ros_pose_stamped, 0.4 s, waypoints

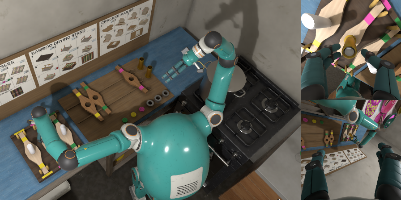R 182 37 636, 0 67 -75, -64 58 51, 126, tips 0 -75 146, 12 74 147, -12 74 147. L 282 633 129, -1 2 -100, 85 -52 -1, 50, tips 0 34 145, 12 -33 146, -12 -33 147. Base. Camera -487 497 1600, 48 -28 -83, -32 -94 13
right_pose: {position: {x: 0.1816, y: 0.0371, z: 0.6358}, orientation: {x: -0.317, y: 0.879, z: 0.335, w: 0.122}}
right_gripper: {position: 0.1261}
right_thumb: {thumb_x: 0.0000, thumb_y: -0.0749, thumb_z: 0.1456}
right_index: {index_x: 0.0115, index_y: 0.0737, index_z: 0.1467}
right_middle: {middle_x: -0.0115, middle_y: 0.0737, middle_z: 0.1467}
left_pose: {position: {x: 0.2824, y: 0.6328, z: 0.1286}, orientation: {x: -0.872, y: -0.489, z: -0.001, w: 0.008}}
left_gripper: {position: 0.0495}
left_thumb: {thumb_x: 0.0000, thumb_y: 0.0339, thumb_z: 0.1453}
left_index: {index_x: 0.0115, index_y: -0.0329, index_z: 0.1462}
left_middle: {middle_x: -0.0115, middle_y: -0.0326, middle_z: 0.1466}
base: {forward: 0.0000, left: 0.0000, turn_left: 0.000}

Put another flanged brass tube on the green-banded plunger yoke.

right_pose: {position: {x: 0.1816, y: 0.0370, z: 0.6358}, orientation: {x: -0.317, y: 0.879, z: 0.335, w: 0.122}}
right_index: {index_x: 0.0115, index_y: 0.0736, index_z: 0.1468}
right_middle: {middle_x: -0.0115, middle_y: 0.0736, middle_z: 0.1468}
left_pose: {position: {x: 0.2659, y: 0.5967, z: 0.1628}, orientation: {x: -0.872, y: -0.489, z: -0.001, w: 0.008}}
left_gripper: {position: 0.0500}
left_thumb: {thumb_x: 0.0000, thumb_y: 0.0336, thumb_z: 0.1453}
left_index: {index_x: 0.0115, index_y: -0.0335, index_z: 0.1462}
left_middle: {middle_x: -0.0115, middle_y: -0.0325, middle_z: 0.1465}
